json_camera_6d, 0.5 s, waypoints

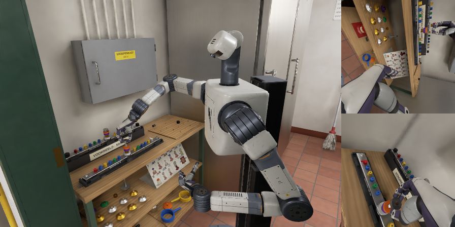R -262 153 1178, 4 94 34, -99 1 10, 23, tips 15 26 124, 24 65 126, 6 64 125, -10 43 55, -22 42 51. L 90 276 1015, 22 -57 79, 63 -53 -56, 96, tips 15 12 123, 21 -106 124, 4 -106 125, -13 -107 122, -28 -104 102. Base. Camera 662, -4 -94 -34
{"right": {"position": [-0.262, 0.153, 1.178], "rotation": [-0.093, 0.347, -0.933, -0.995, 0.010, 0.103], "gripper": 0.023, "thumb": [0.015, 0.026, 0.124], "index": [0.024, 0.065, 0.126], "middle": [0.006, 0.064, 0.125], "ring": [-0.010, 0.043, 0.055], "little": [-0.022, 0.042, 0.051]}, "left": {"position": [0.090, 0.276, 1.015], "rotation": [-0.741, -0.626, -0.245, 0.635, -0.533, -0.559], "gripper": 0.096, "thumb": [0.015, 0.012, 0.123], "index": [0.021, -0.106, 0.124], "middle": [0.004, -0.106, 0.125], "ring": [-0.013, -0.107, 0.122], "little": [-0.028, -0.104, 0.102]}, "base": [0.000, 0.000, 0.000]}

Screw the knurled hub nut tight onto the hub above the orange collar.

{"right": {"position": [-0.262, 0.161, 1.182], "rotation": [-0.093, 0.346, -0.933, -0.995, 0.010, 0.103], "gripper": 0.009, "thumb": [0.018, 0.041, 0.120], "index": [0.023, 0.056, 0.123], "middle": [0.006, 0.057, 0.122], "ring": [-0.010, 0.044, 0.055], "little": [-0.022, 0.042, 0.051]}, "left": {"position": [0.089, 0.276, 1.014], "rotation": [-0.741, -0.625, -0.245, 0.635, -0.533, -0.559], "gripper": 0.096, "thumb": [0.015, 0.012, 0.123], "index": [0.021, -0.106, 0.124], "middle": [0.004, -0.106, 0.125], "ring": [-0.013, -0.107, 0.122], "little": [-0.028, -0.104, 0.102]}, "base": [0.000, 0.000, 0.000]}
